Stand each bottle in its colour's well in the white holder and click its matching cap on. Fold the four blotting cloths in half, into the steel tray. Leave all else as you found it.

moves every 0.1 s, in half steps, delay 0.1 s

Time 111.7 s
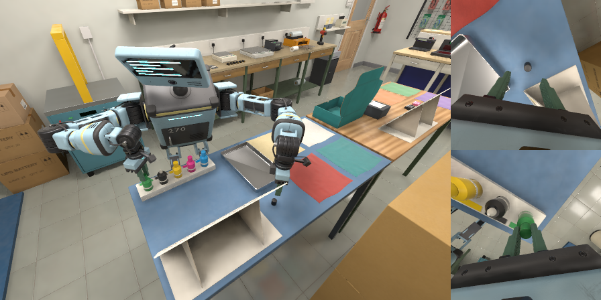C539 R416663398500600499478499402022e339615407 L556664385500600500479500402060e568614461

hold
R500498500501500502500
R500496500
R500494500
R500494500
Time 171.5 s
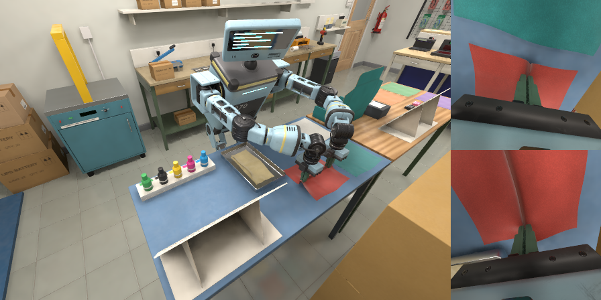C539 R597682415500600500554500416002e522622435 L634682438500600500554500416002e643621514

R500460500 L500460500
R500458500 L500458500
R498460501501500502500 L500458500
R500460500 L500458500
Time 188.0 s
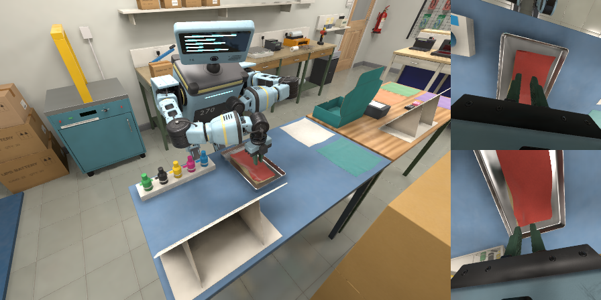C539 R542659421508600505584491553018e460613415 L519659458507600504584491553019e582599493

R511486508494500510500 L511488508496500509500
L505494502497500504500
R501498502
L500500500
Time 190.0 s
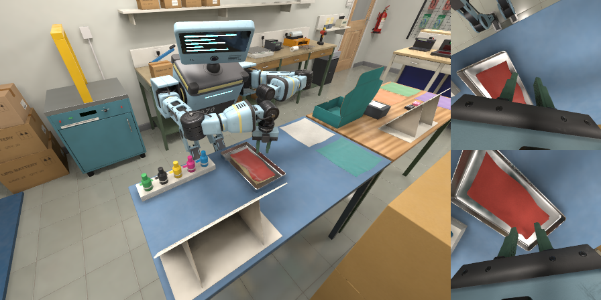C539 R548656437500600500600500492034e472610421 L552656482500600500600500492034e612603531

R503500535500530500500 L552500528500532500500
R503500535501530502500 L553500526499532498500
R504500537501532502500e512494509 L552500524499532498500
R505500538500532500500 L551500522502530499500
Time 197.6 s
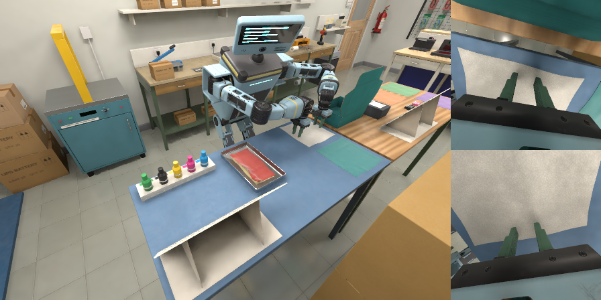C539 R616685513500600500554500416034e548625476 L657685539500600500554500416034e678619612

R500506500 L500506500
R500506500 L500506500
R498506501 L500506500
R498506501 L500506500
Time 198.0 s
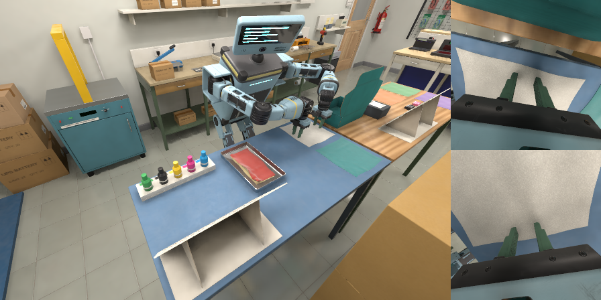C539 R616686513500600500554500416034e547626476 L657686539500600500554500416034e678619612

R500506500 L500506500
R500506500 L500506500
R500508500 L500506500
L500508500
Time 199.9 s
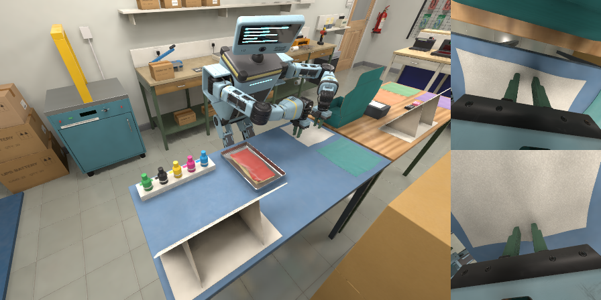C539 R616687513500600499553499415023e547626476 L656687539500600500554500416025e678620612

L500506500500500500497
R500506500503498501497
L502506499500500500497
R500506500500500500497
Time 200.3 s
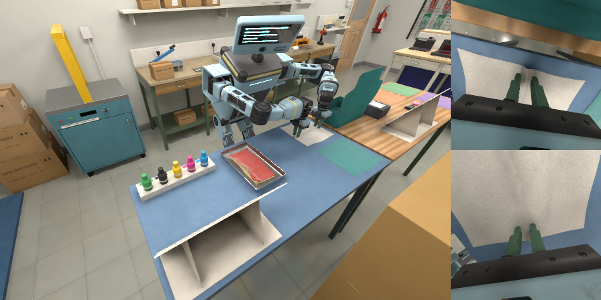C539 R615687513500600500554500416018e547626476 L656687539500600500554500416021e678620612

L502506499500500500497
R500506500501500502497
L502506499500500500497
R498506501500500500497
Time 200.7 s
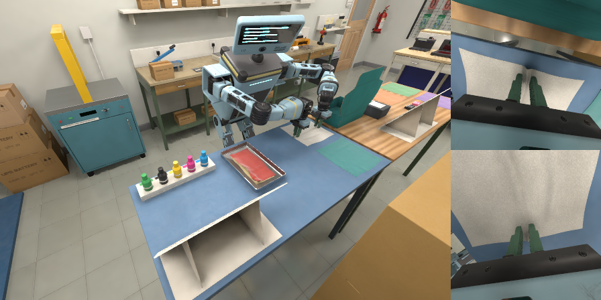C539 R616687513500600500554500416013e547626476 L656687539500600500554500416017e678620612

L500506500500500500497
R499508503501500502497
L500506500498500501497
R500506500
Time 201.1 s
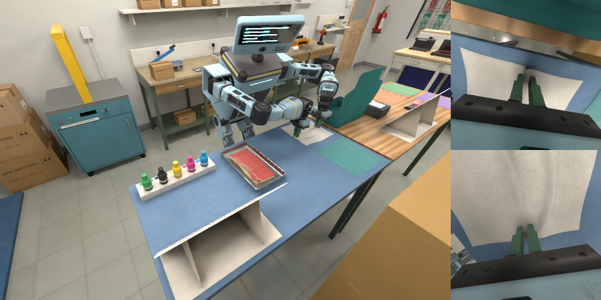C539 R616687513500600500554499416010e547626476 L656687539501600500554500416012e678620612

L500506500500500500497
hold
L502506499501500502497
hold
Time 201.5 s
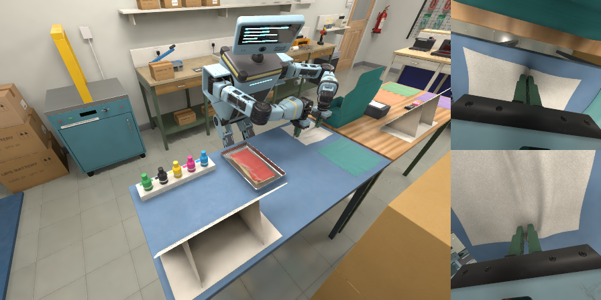C539 R616687513500600500554500416009e547626476 L656687539501600500554500416003e678620612

hold
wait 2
L502506499500500500507
hold
hold
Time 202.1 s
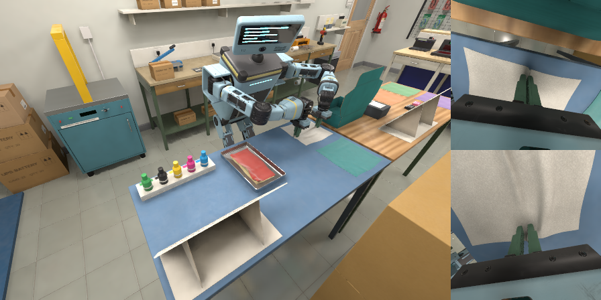C539 R616687513500600500554500416009e547627476 L656687539500600500554500416003e678620612

hold
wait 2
R500508500500500500530
R500506500
hold
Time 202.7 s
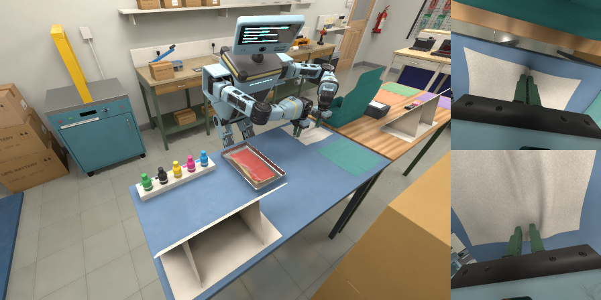C539 R616687514500600500554500416024e547627476 L656687539500600500554500416003e678620612

hold
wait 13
R501506497500500500497
hold
R499508498501500502497
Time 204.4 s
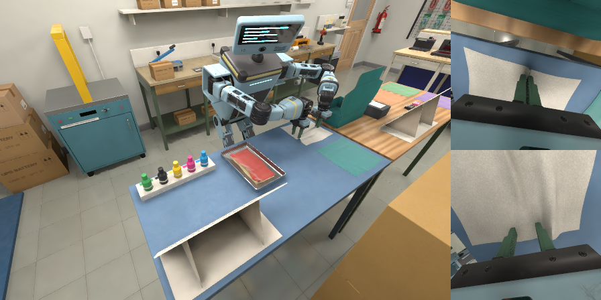C539 R616687514500600500554500416036e547627476 L656687539500600500554500416003e678620612

hold
R500508500500500500497
hold
R500508500501500502497
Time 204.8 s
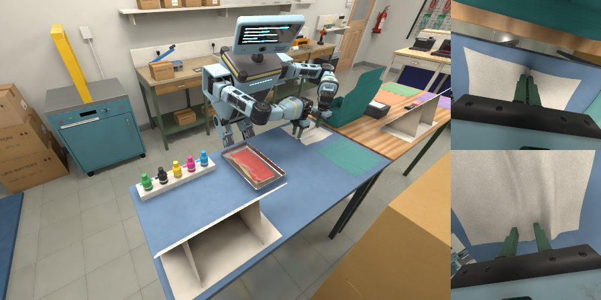C539 R616687513501600500554499416032e547627476 L656687539500600500554500416003e678620612

hold
R500506500500500500497
hold
R498508501501500502497
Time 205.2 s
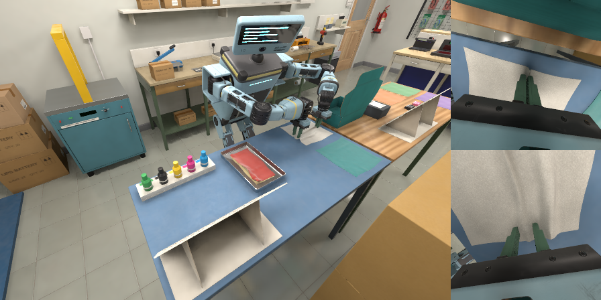C539 R616687513500600500554499416027e547627476 L656687539500600500554500416003e678620612

hold
R500508500500500500497
hold
R500508500501500502497
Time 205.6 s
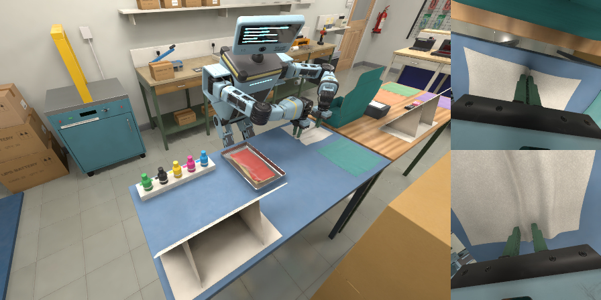C539 R616687513501600500554499416023e547627476 L656687539500600500554500416003e678620612

hold
R500506500500500500497
hold
R498508501501500502497
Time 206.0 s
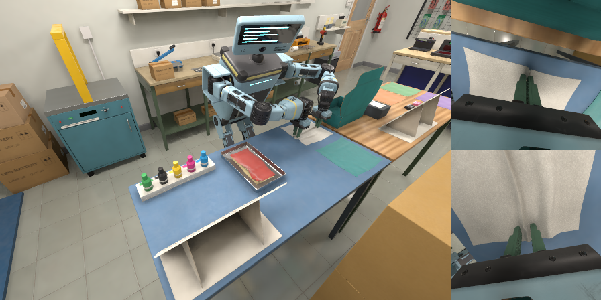C539 R616687513500600500554499416019e547627476 L656687539500600500554500416003e678620612

hold
R500508500500500500497
hold
R498508501501500502497
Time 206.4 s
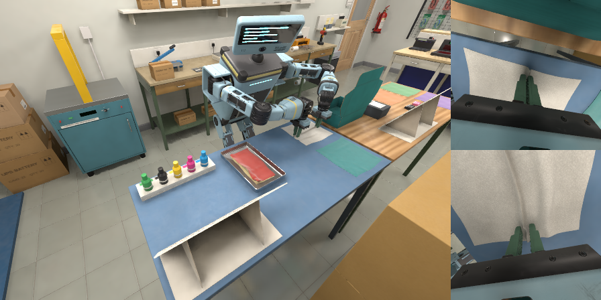C539 R616687513500600500554499416015e547627476 L656687539500600500554500416003e678620612

hold
R500506500501500502497
hold
R498508501500500500497
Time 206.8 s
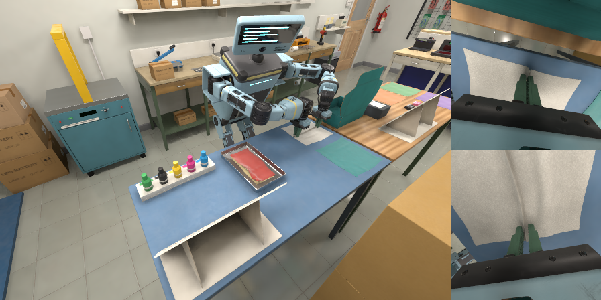C539 R616687513500600500554500416011e548627476 L656687539500600500554500416003e678620612

hold
R498508501501500502497
hold
hold
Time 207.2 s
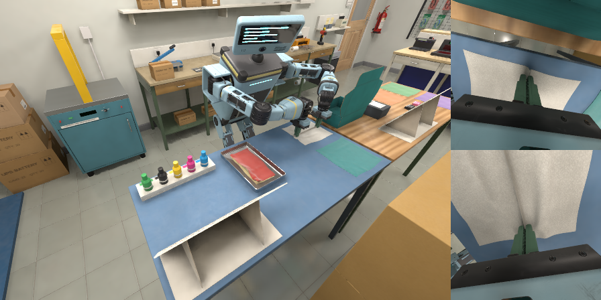C539 R616687513500600500554499416002e547627476 L656687539500600500554500416003e678620612

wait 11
R500506500500500500497 L502506499500500500504
hold
hold
R499506498501500502504
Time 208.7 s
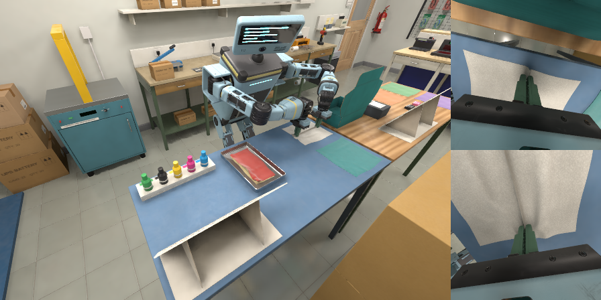C539 R616687514500600500554499416002e547627476 L656687539500600501554500416002e678620612

hold
hold
R500496500 L503496501
R500486500 L501484502
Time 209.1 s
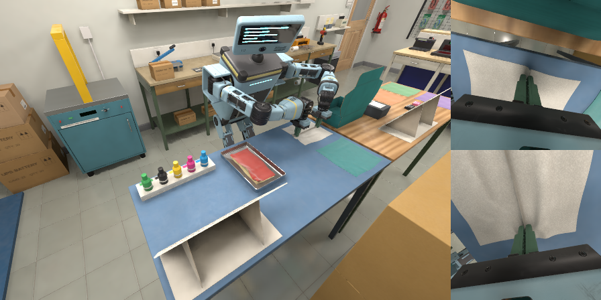C539 R616687513500600500554500416002e547627476 L656687539500600500554500416002e678620612

R500472500 L500472500
R497462499 L500462500
R499458498 L500458500
R500460500 L500460500
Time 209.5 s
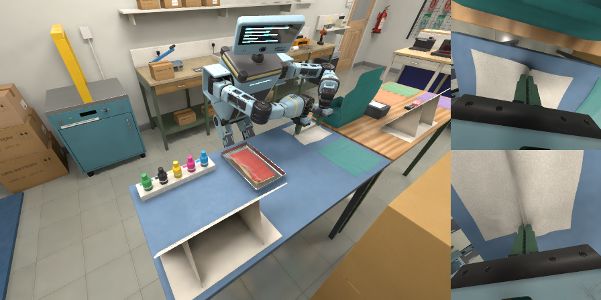C539 R616681514500600500554500416002e548624475 L656682539500600500554500416002e678618613

R500462500 L501460502
R500460500 L501458502
R500458500 L500458500
R500458500 L500460500500498500500
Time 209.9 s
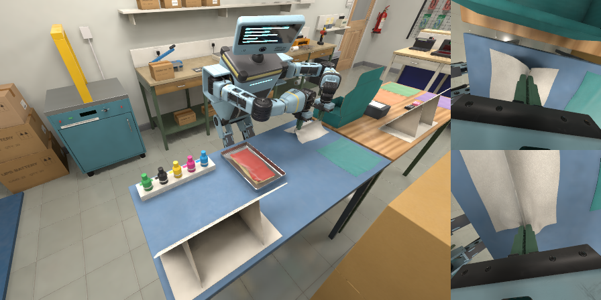C539 R616673513500600500554500416002e548620475 L656672539500600500553500415002e678616613

R500460500 L500460500
R500462500e499474498 L500460500
R500460500 L500460500
R500458500 L500460500
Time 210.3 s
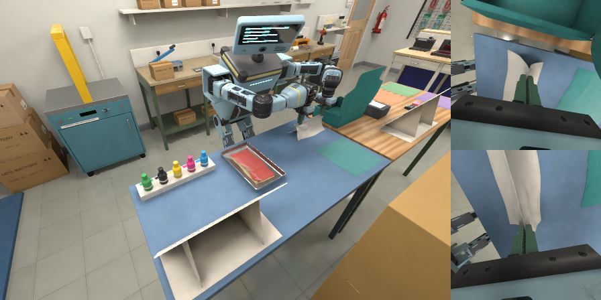C539 R616664513500600500554500416002e548615475 L656664539500600500554500416002e678613613

R500460500 L500460500
R500460500 L500460500
R500470500 L500468500
R500478500 L500480500e501488502
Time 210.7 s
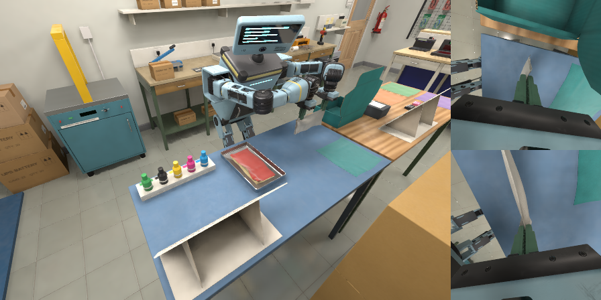C539 R616655513500600500554500416002e549610475 L656655539500600500554500416002e678611612

L500490500
hold
hold
hold
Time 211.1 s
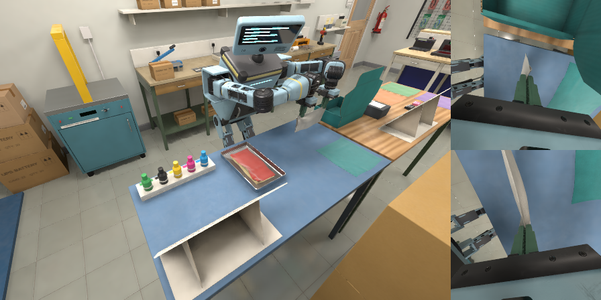C539 R616652513500600500554500416002e549609475 L656652539500600500554500416002e678609612

hold
hold
hold
hold
